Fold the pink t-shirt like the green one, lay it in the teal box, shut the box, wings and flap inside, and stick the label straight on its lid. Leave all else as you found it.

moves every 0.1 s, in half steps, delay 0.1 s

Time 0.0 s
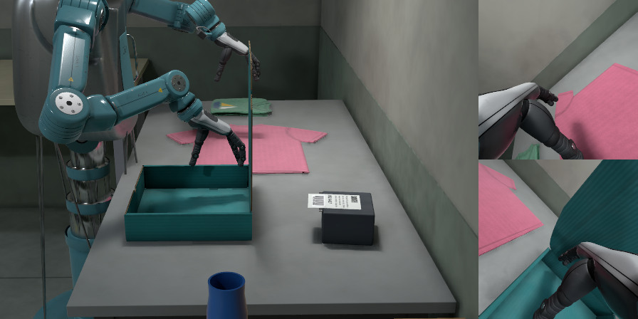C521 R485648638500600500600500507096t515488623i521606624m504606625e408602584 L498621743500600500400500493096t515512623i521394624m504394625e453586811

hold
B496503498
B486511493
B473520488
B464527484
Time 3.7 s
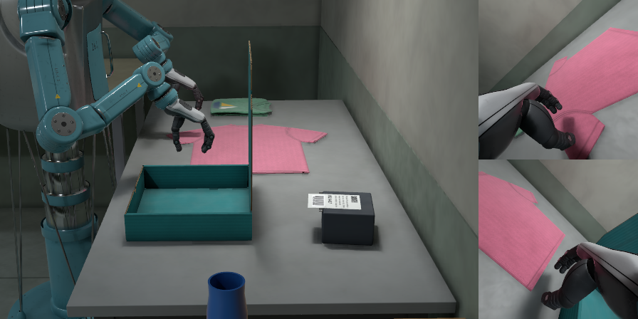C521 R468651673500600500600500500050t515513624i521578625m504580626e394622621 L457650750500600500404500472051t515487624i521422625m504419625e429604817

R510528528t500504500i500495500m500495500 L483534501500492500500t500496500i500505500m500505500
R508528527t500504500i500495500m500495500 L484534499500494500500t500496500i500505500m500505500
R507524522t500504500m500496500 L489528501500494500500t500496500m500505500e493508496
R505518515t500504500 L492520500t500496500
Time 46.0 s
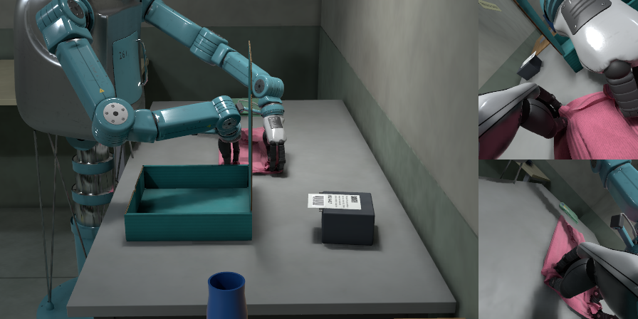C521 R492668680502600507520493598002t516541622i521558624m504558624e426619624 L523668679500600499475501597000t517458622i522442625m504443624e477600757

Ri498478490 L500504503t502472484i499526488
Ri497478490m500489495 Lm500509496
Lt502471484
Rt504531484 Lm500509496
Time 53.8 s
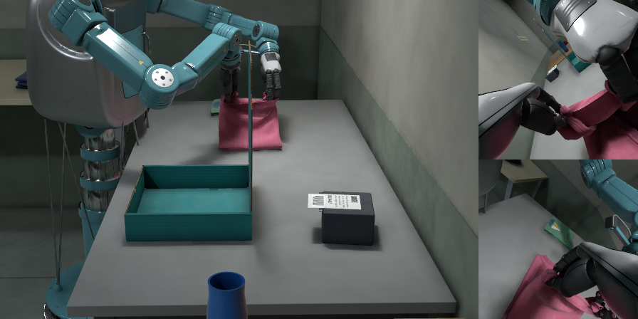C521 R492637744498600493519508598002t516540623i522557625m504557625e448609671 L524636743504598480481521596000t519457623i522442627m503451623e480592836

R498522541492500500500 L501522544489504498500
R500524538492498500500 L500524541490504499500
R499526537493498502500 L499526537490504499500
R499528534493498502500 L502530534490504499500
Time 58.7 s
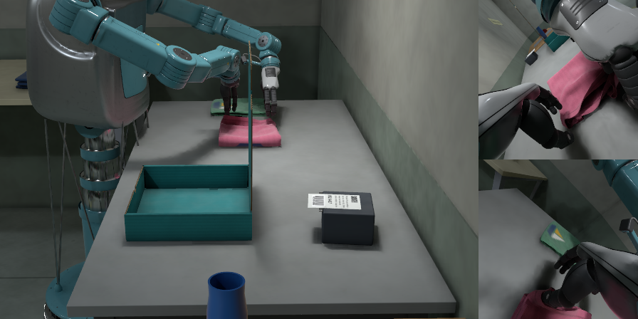C521 R491657781500600500517500599049t514515624i521579626m504579625e457601694 L523657781500600500489500599049t515485624i521421625m504421625e471594851

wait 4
R500494503t501499500i500501500 L500494500497500500500t500501500i500499500m500499500
R500488506t501498500i500502500m500501500 L500488500496498499500t500503500i500498500m500498500
R500482508 L499486499493498499500
R500478506t500498500m500502500 L498486496490496499500i500498500m500498500
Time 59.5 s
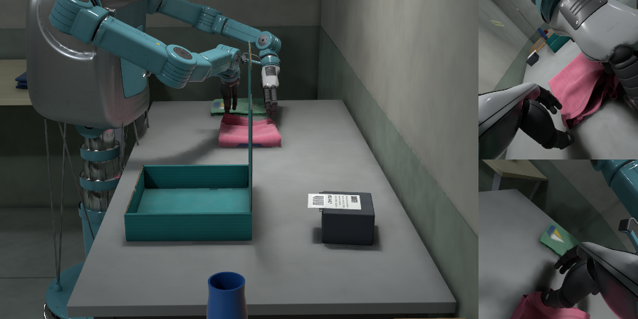C521 R491656782500600500517500599050t515514624i521580626m504579625e457601694 L523655781500600499488501599051t515486624i521420625m504420625e471593851

R500476497500498500500t500498500i500502500m500502500 L500486492490496499500t500502500i500498500
R499476489t500498500m500503500e509480484 L498490487490494499500i500498500m500498500
R501484482500498500500t500498500i500502500e509482478 L496494483493494499500
R499494480500496500500t500498500i500502500 L498500485493494499500t500502500i500499500
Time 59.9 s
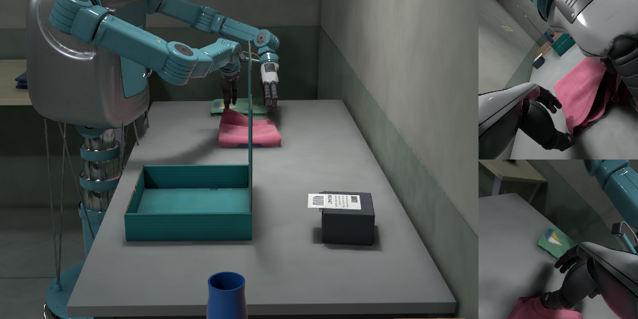C521 R491651782500600500516500599055t515512624i521582626m504582625e458598693 L523653779501600492485508599056t515489624i521418625m504418625e469594853

R499504477 L497504486494496500500m500499500
R497508476m500501500 L497506489496496499500i500499500
R498510479500498500500t500499500 L497508492
R498510485 L498508496497498500500
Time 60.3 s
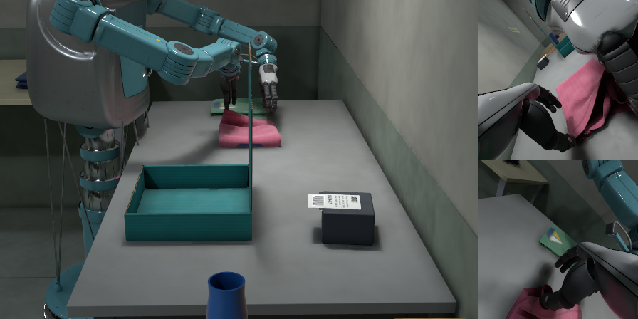C521 R491651777500600500514500599058t515510624i521583626m504583625e458598688 L522653776502599488482513598058t515490624i521417625m504417625e469595853

R498508493 L500504497497498500500
R500504497
hold
hold
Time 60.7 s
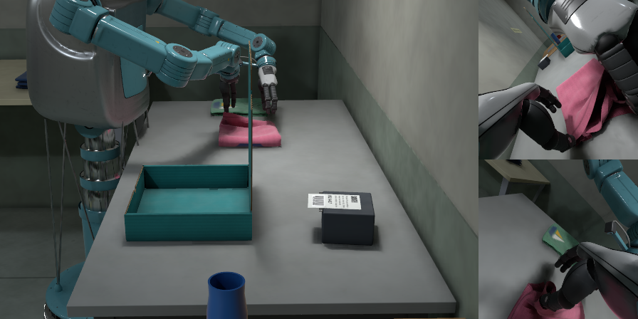C521 R490652775500600500513500599059t515510625i521583626m504584625e458599686 L522654775502599486481514597059t515490624i521416625m504416625e468596853

R502504504504500501500t500501500
R500508508508500500500t500502500i500498500m500498500
R499512513515500498500t500506500i500497500
R499514518520500496500t500502500i500498500
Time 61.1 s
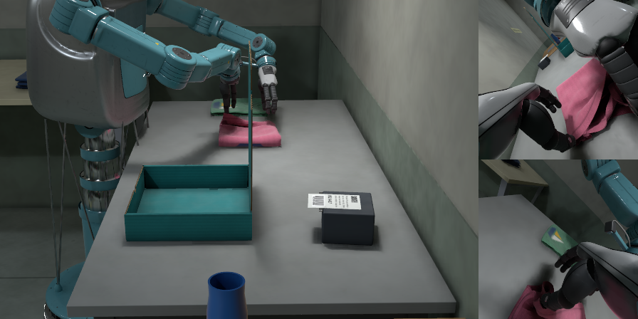C521 R490653776500600504513496599057t515511625i521583626m504583625e457600687 L522654775502599486480514597059t515490624i521416625m504416625e468596853

R500514521522500496500t500504500i500497500m500498500
R500512521522500496500t501513498i499491499m501494499
R500512521522500496500t500502500i500497500m500496500
R500510521524500497500t500509499i500494499m500496499
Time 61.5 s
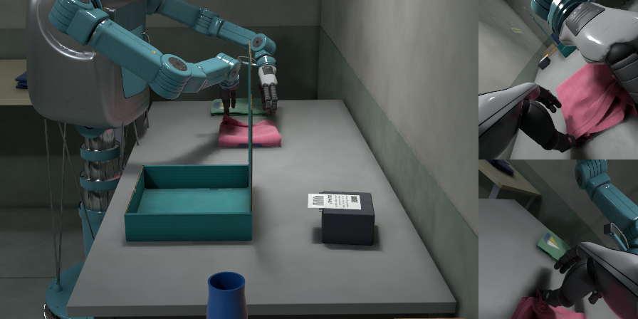C521 R491656781503598521513479597042t516520624i521576625m504578625e454606686 L522654775502599486480514597059t515490624i521416625m504416625e468596853

R498508523522500496500t500497500i501500500m500499500
R500502524521500498500t500503500i500497500m500499500
R500496524518500498500t501509498i500493499m500496499
R498492523515500498500t500500501i500499500m500497500
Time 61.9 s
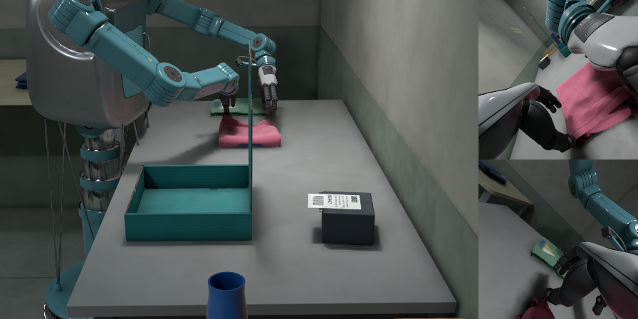C521 R491657787505593536512464592038t515522624i521574625m504576625e449612687 L522654775502599486480514597059t515490624i521416625m504416625e468596853

R498492517511500499500t500502500i500498500
R501490511508500500500t499494501i500503501m500499501
R502494507504500498500
R500498503
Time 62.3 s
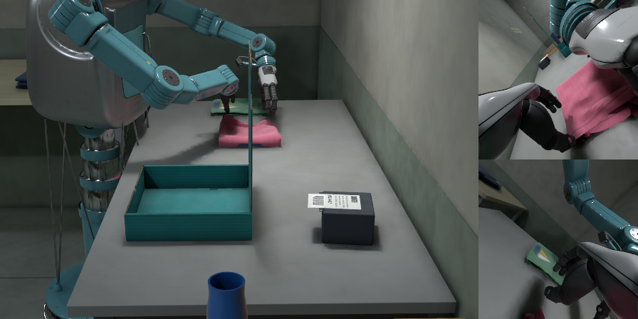C521 R490655790505590543512456589035t515523624i521572625m504573625e447614689 L522654775502599486480514597059t515490624i521416625m504416625e468596853

hold
hold
R500494497494500500500t500499500i500501500m500501500
R500488494487500502500t500497500i500503500m500503500 L500500500503502500500
R500484492480500504500t500496500i500504500m500504500 L499498501
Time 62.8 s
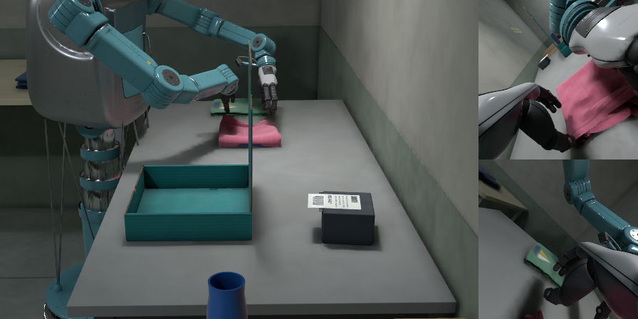C521 R490654790506591542512458590038t515520624i521573625m504573625e448614689 L522654775502599486480514597059t515490624i521416625m504416625e468596853

R501482487475500504500t500498500i500502500m500502500e535452497 L499498501503502500500
R501484482470500503500t500496500i500504500m500504500e540442498
R502490477470500503500t500498500i500502500m500502500e535442500 L499498499501502501500
R501496469472500504500t500495500i500504500m500504500e528452499 L499500499
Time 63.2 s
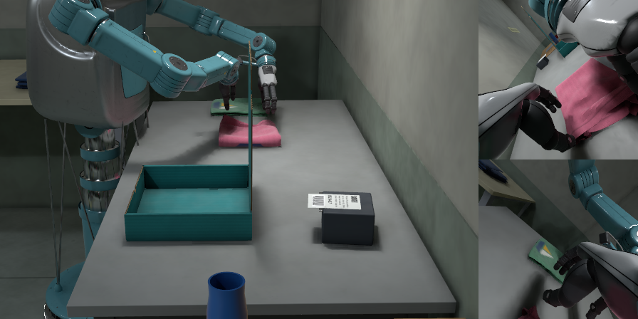C521 R490651787504597525513474596045t515517624i521577626m504577625e455604688 L522654775502599488482512598059t515490624i521416625m504416625e469595853

R501498463472498504500t500498500i500502500m500502500
R501500460472498504500t500496500i500504500m500504500 L500502500
R500502465472498504500t500498500i500502500m500502500 L500502500
R500506479478498504500t500497500i500503500m500503500 L500506500
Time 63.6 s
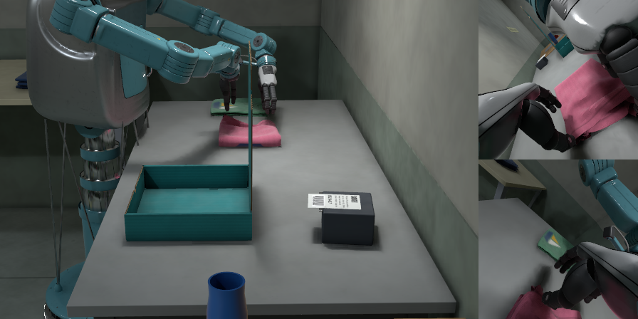C521 R490651778501600505513495599052t515513624i521580626m504581625e459596688 L522654775502599489482512598059t515490624i521416625m504416625e469595853

R500512492485498502500 L500510500
R500522497492500500500 L500516500
R500532500 L500522500
R500542500 L500530500
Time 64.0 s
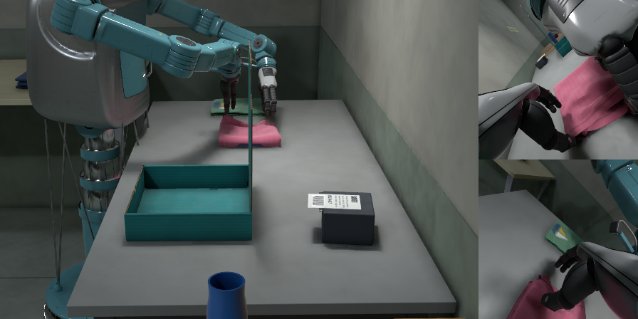C521 R490654775499600492512508599058t515511624i521583626m504583625e460594690 L522656775502599488482512598059t515490624i521416625m504416625e469596852

R500544500 L500534500
R500542500 L500534500
R500538500 L500532500
R500530500 L500528500
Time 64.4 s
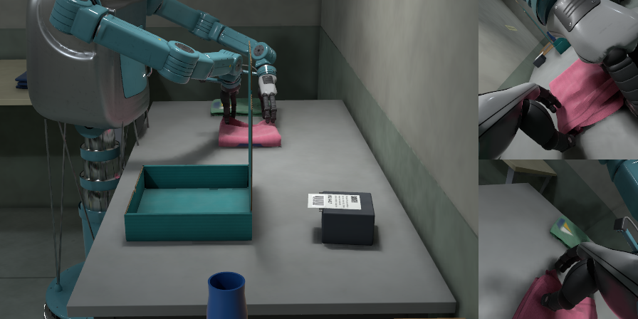C521 R490663775499600492512508599058t515511624i521583626m504584625e458598692 L522663775502599488482512598059t515490624i521416625m504416625e468599850

R500520500 L500522500
R500510500 L500512500
R500504500t501499500
hold
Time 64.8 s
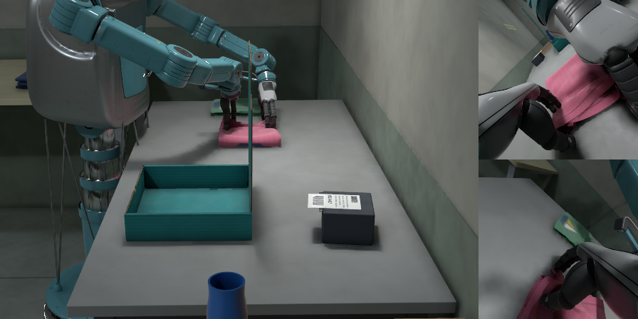C521 R490667775499600492512508599058t515510624i521583626m504584625e457601694 L522667775502599488482512598059t515490624i521416625m504416625e468602849

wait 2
R500502497t500501500 L500502500t501499500
R500504497499500501500t500508500i500495500m500498500 L501502499t501493500i500504500m500502500
R500504497t501519498i499489499m500494499 L501502496t501482498i500511499m500506499
R500502497t502530494i499481497m500489498 L501502496499500499500t501477497i499515499m500508499
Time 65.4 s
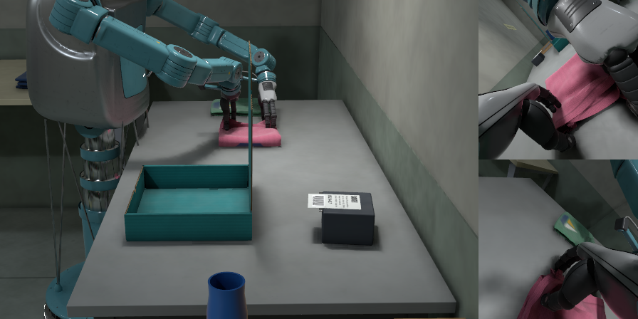C521 R490667775499600492512508599056t515511624i521582626m504583625e457601694 L522667775502599488482512598058t515489624i521417625m504416625e468602848

R500502494499500499500t503535490i499478495m500486497 L500502497t502472493i499520497m500512498
Rt502522494i500485497m500489498 L500502497497500500500t501482496m500511499e503496500
R500502497t500504500i500495500m500493500 L503502497t500495499i500508498
R500502497499500501500t500496503i500500501 L503502497t500503502i500502500
